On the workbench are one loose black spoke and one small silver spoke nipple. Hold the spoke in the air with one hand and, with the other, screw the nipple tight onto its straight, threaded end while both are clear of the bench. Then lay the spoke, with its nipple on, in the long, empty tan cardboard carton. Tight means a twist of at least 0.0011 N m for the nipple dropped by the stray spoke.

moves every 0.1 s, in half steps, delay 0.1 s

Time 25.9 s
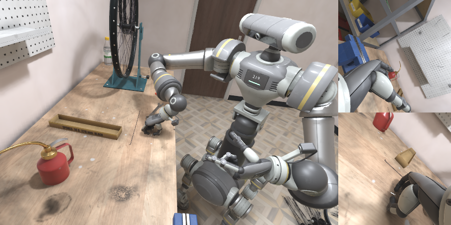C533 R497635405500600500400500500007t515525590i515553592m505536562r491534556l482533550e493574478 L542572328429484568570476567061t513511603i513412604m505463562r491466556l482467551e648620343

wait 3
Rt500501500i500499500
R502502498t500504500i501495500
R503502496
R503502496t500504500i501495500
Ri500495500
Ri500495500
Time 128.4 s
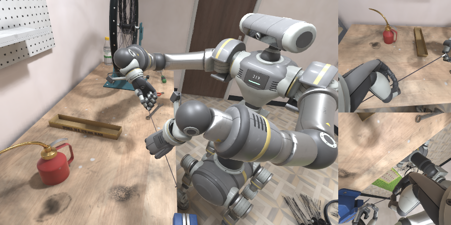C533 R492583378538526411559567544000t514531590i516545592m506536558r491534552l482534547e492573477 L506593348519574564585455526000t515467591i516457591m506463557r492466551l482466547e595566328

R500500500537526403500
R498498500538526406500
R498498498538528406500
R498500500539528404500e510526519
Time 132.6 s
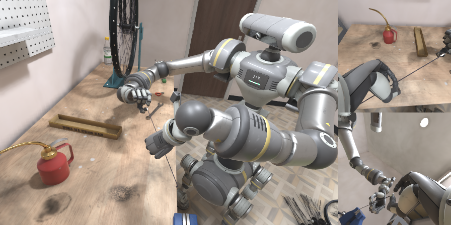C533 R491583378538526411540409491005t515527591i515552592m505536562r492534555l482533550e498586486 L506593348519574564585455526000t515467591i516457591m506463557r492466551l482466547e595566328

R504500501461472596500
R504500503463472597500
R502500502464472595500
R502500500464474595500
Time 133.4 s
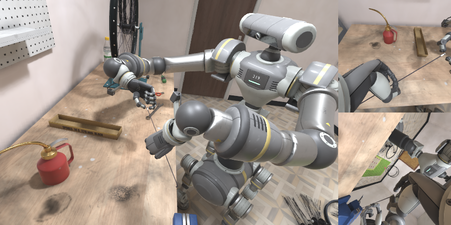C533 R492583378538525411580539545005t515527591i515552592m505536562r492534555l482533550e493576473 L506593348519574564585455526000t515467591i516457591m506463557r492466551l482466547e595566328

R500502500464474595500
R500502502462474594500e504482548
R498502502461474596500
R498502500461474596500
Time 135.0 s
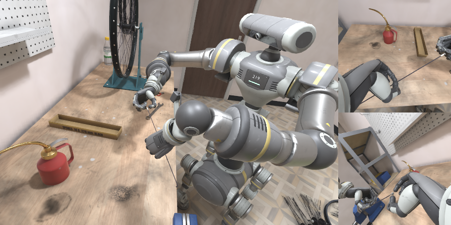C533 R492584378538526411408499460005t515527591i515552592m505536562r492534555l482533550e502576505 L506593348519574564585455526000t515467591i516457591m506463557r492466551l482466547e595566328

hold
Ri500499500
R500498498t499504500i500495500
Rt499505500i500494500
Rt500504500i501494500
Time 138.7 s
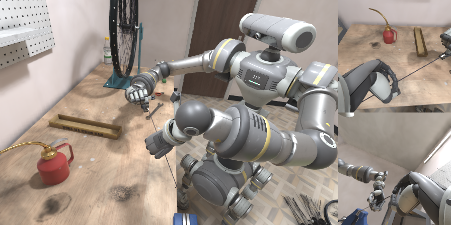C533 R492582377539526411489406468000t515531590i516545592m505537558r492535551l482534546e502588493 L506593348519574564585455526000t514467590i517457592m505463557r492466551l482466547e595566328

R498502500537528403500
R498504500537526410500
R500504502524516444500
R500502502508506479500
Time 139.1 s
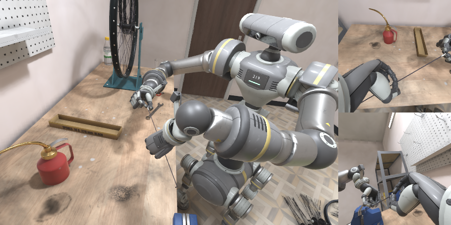C533 R492583378539525411429447454000t515531590i516545592m505537558r492535551l482534546e507589502 L506593348519574564585455526000t514467590i517457591m505463557r492466551l482466547e595566328

R498500500
hold
Ri500498500
Rt500501500i500499500
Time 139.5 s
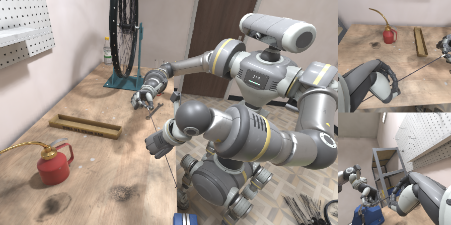C533 R492583378539525411426451454000t515531590i516545592m505537558r492535551l482534546e508591503 L506593348519574564585455526000t514467590i517457592m505463557r492466551l482466547e595566328

Rt500499500i500501500
hold
Rt500499500i500502500
Rt500497500i499505500m500500501r500500501l500500501
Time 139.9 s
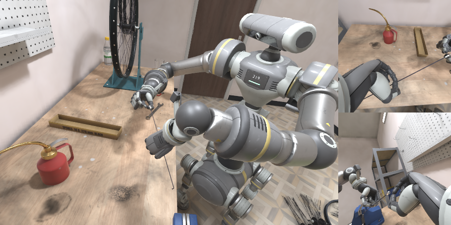C533 R492583378539525411426451454000t515530591i516545592m505537558r492535551l482534546e508591503 L506593348519574564585455526000t514467590i517457591m505463557r492466551l482466547e595566328

Rt500496500i499506500m500499503r500499502
Rt500497500r500499503
Rt500499500m500500503l500500501 Lt502498500
Rr500500502l500500501
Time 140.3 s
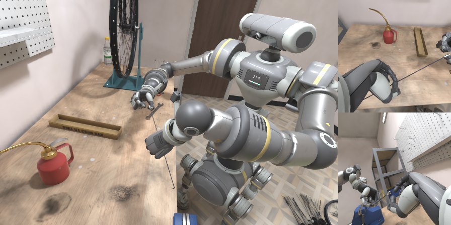C533 R492583378539525411426451454004t515527591i515551592m505536560r492534553l482534547e508591503 L506593348519574564585455526000t514467590i517457591m505463557r492466551l482466547e595566328

Rl500500501
Rm500500501r500500501l500500501
R500500500499500506500r500500501
R498498498486490538500l501499502
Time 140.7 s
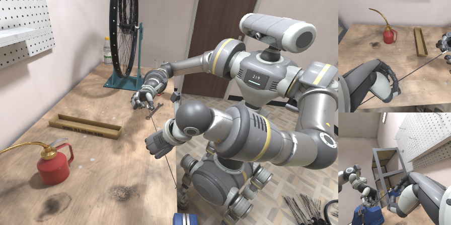C533 R492583378538525411426450454005t514527591i515552592m505537562r492534555l482534549e508591503 L506593348519574564585455526000t515467590i517457592m505463557r492466551l482466547e595566328

R498498498470480575500
R498498502462474592500l500499501
R502500500464472595500
R504498501463472597500
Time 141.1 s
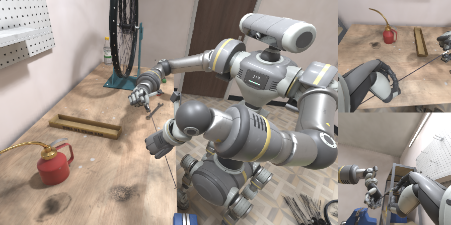C533 R491582377538525411473411463005t514527591i515552592m505536562r492534556l482533550e503586499 L506593348519574564585455526000t515467590i517457592m505463557r492466551l482466547e595566328

R504498501461472596500
R504500501462472594500l501500500
R504500501464472595500
R502498500463472597500
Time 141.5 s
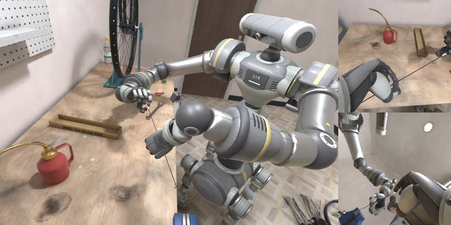C533 R492582377538525411547412495005t514527591i515552592m505536562r492534556l482533550e499588486 L506593348519574564585455526000t515467590i517457592m505463557r492466551l482466547e595566328

R502498500463472597500
R504500501464472595500
R504500501462472594500
R502500502461472596500
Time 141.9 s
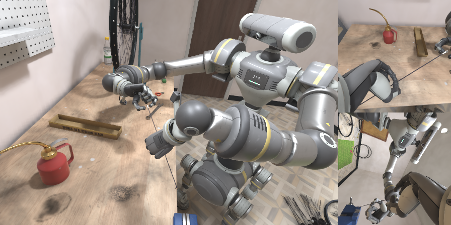C533 R492582378538526411590469530005t514527591i515552592m505536562r492534556l482533550e495583474 L506593348519574564585455526000t515467590i517457592m505463557r492466551l482466547e595566328

R502500502463474597500
R502502500464474595500e492466511
R502502500462472594500
R500502502461472596500
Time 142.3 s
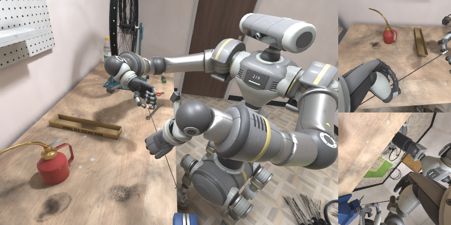C533 R493582378538525411576546546005t514527591i515552592m505536562r492534556l482533550e493577472 L506593348519574564585455526000t515467590i517457592m505463557r492466551l482466547e595566328

R500502502461474596500
R500502500461474596500
R500502500463474597500
R498502502464474595500
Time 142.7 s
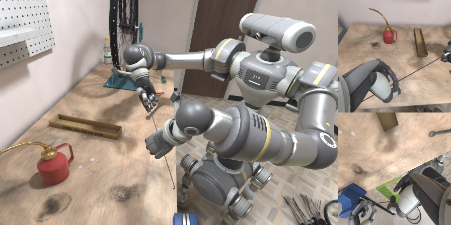C533 R493583378538525411513594532005t514527591i515552592m505536562r492534556l482533550e493573480 L506593348519574564585455526000t515467591i517457592m505463557r492466551l482466547e595566328

R498502502462474594500
R498502500462474594500
R496502499461474596500
R496502499461474596500
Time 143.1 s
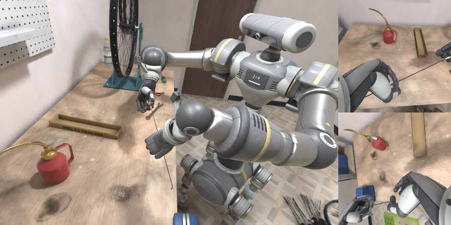C533 R492583378538525411442581498005t515527591i515552592m505536562r492534556l482533550e496573492 L506593348519574564585455526000t515467591i517457592m505463557r492466551l482466547e595566328

R496500499462474594500e523498548
R496498499462474592500
R498498500465476589500 Lt500497498i500503498
R500500500475482560500
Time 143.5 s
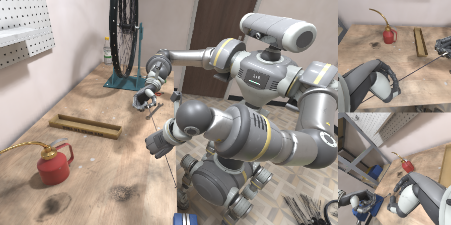C533 R492583378538525411408519466005t515527591i515552592m505536562r492534556l482533550e501573502 L506593348519574564585455526000t516467591i517457592m505463557r492466551l482466547e595566328

hold
R500498498497500504500
hold
hold
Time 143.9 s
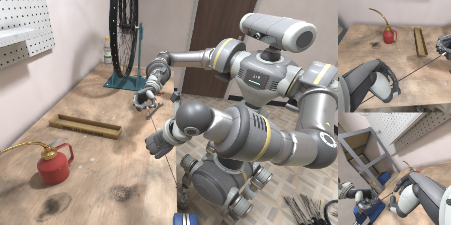C533 R492583378538525411408499460005t515527591i515552592m505536562r492534556l482533550e502576504 L506593348519574564585455526000t515467590i516457591m505463557r492466551l482466547e595566328

hold
hold
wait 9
R500496498505498503500t500501500i500498500
R500492498509498504500t500505500i501494500
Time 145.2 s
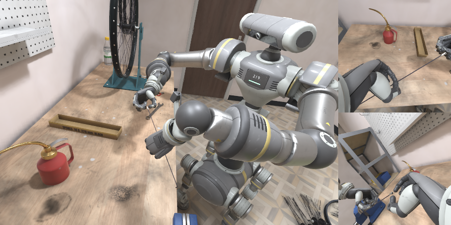C533 R492583378538525411408499460005t515527591i515552592m505536562r492534556l482533550e502577504 L506593348519574564585455526000t515467590i516457591m505463557r492466551l482466547e595566328

R500494498508498502500
Ri501494499
Rt500503500i500495499
Rt500500499i500498499
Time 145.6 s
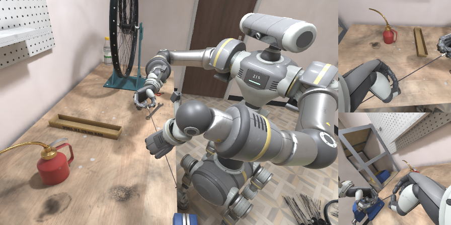C533 R492582377539530413409500459000t514531591i516546592m505536562r492534556l482533550e501574503 L506593348519574564585455526000t515467590i516457591m505463557r492466551l482466547e595566328

R500500500m500500498r500500498l500500498
Rt501502498i501497498m500500497
Rr500500497l500500498 Lt499498499
R500500500503502495500m500500498l500500498
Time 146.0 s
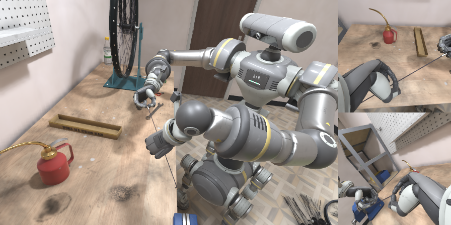C533 R492582377539530413409500459000t514531590i516545592m505537561r492534554l482533549e501574503 L506593348519574564585455526000t515467590i516457591m506463557r492466551l482466547e595566328

R498500500516514461500t500503499i500498499m500500498r500500498
R500500500530528425500r500501498l500501499
R504500501538532408500l500501499
R504502501540532406500
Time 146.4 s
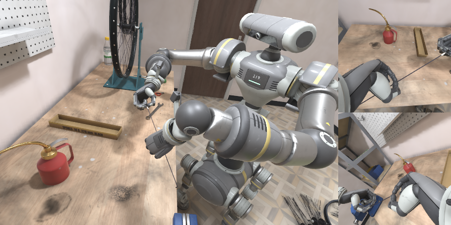C533 R492582377538529412410531471000t515531590i516545592m505537558r492534552l482533547e499571501 L506593348519574564585455526000t515467590i516457591m506463557r492466551l482466547e595566328

R502500500540530406500
R504500501538530406500e477492444
R504500501540532406500
R502498500540532406500
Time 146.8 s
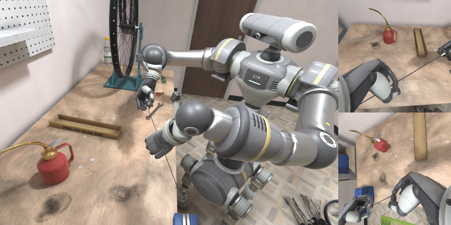C533 R492582378538529412452588509000t514531590i516545592m505537558r492535551l482534546e495570490 L506593348519574564585455526000t514467590i516457591m505463557r492466551l482466547e595566328

R502498500538532406500
R502498500538532406500
R502498500538530406500
R500498498538530406500
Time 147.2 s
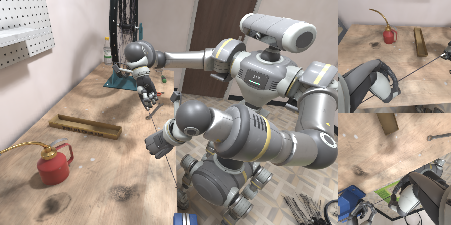C533 R493582378538530412526587541000t514531590i516545592m505537558r492535551l482534546e492571477 L506593348519574564585455526000t514467590i516457591m505463557r492466551l482466547e595566328

R500498498540532406500
R500498500540532408500
R500500500538532408500
R498500500538532406500e507524506
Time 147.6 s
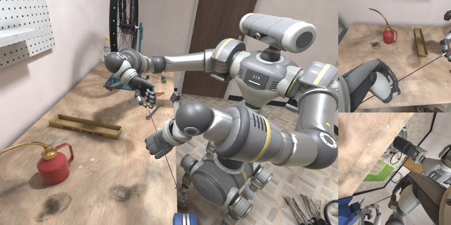C533 R493581377538531413582531547000t514531590i516545592m505537558r492535551l482534546e492575470 L506593348519574564585455526000t514467590i516457591m505463557r492466551l482466547e595566328

R498498500538532406500
R498498500538532406500
R498500500538532406500
R498500500538532408500
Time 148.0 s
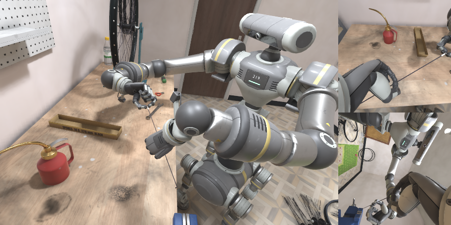C533 R492581377539531413586455523000t514531590i516545592m505537558r492535551l482534546e494581474 L506593348519574564585455526000t514467590i516457591m505463557r492466551l482466547e595566328

R498500500538532408500
R498500500538532406500
R500502500538534406500
R500502500538534406500
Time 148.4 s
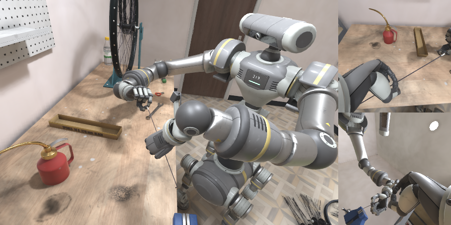C533 R492581377539531413536408483000t514531590i516545592m505537558r492535551l482534546e498585486 L506593348519574564585455526000t514467590i516457591m505463557r492466551l482466547e595566328

R498502502538532406500
R496502499538532408500
R496502499538534408500
R500502500537532414500
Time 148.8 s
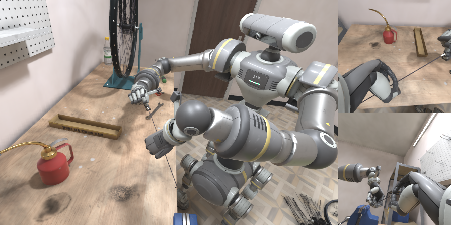C533 R492582377539530413462419455000t514531590i516545592m505537558r492535551l482534546e502583499 L506593348519574564585455526000t514467590i516457591m505463557r492466551l482466547e595566328

R502504502523518448500
R500504502508506483500
hold
R498500500500500500500
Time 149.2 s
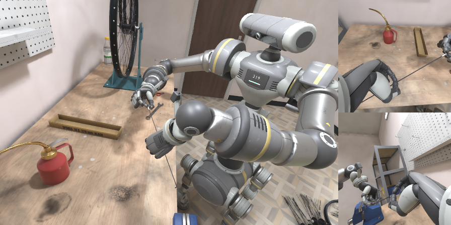C533 R492582377539530413427452451000t514531590i516545592m505537558r492535551l482534546e506587503 L506593348519574564585455526000t514467590i516457591m505463557r492466551l482466547e595566328

hold
hold
Ri500498500
Rt500501500i500499500
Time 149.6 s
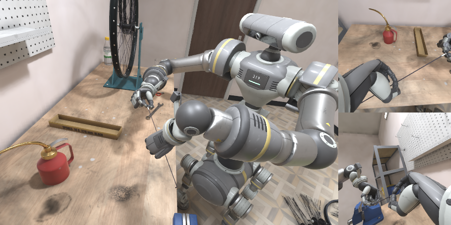C533 R492582377539530413427452451000t514531590i516545592m505537558r492535551l482534546e506587503 L506593348519574564585455526000t514467590i516457591m505463557r492466551l482466547e595566328

Rt500499500i500501500
hold
Rt500499500i500502500
Rt500496500i499505500m500500502r500500501l500500501
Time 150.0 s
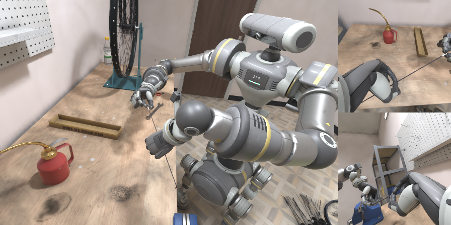C533 R492582377539530413427452451000t514530591i516545592m505537558r492535551l482534546e506587503 L506593348519574564585455526000t514467590i516457591m505463557r492466551l482466547e595566328

Rt500496500i499506500r500500502
Rt500497500m500499503r500500503 Lt501497499i500502499
Rt500499500m500500502r500500502l500500501
Rm500500502r500500502l500500501
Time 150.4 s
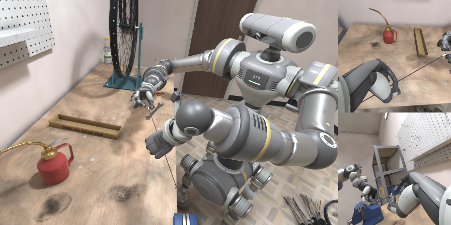C533 R492582377539530413427452451004t514527591i515551592m505536560r492535553l482534547e506587503 L506593348519574564585455526000t514467590i516457591m506463557r492466551l482466547e595566328

Rl500500501
Rr500499502l501499502
R500500500496498507500
R500498498484486539500
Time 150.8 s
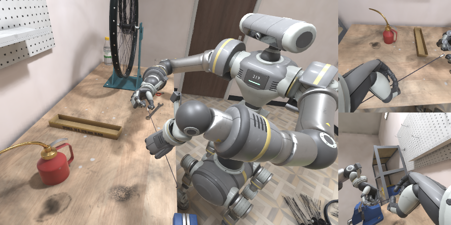C533 R492582377539530413427452451005t514527591i515552592m505536562r492534555l482534548e506587503 L506593348519574564585455526000t515467591i516457592m506463557r492466551l482466547e595566328

R498496498470476575500l500500501
R498498500462470592500
R502500500462466594500
R504498501462466594500
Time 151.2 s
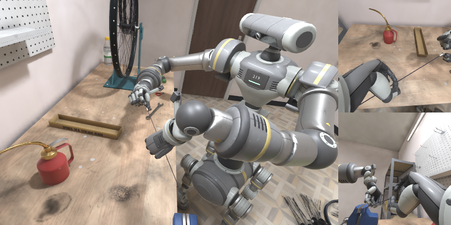C533 R491582377538530413468416457005t514527591i515552592m505536562r492534556l482533550e502583499 L506593348519574564585455526000t515467591i516457592m506463557r492466551l482466547e595566328

R504498501462466594500
R504500501462466592500
R502498500462466592500
R504498501462468594500
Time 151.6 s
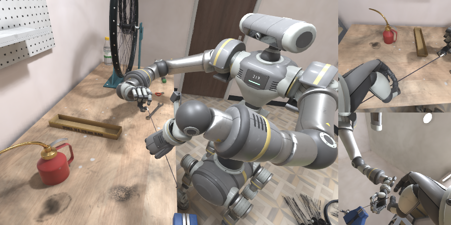C533 R492581377538531413542410487005t514527591i515552592m505536562r492533556l482533550e498584486 L506593348519574564585455526000t515467591i516457592m506463557r492466551l482466547e595566328

R504498501462468594500
R504500501462466594500
R502502500462466592500e485464466
R502502500462468592500
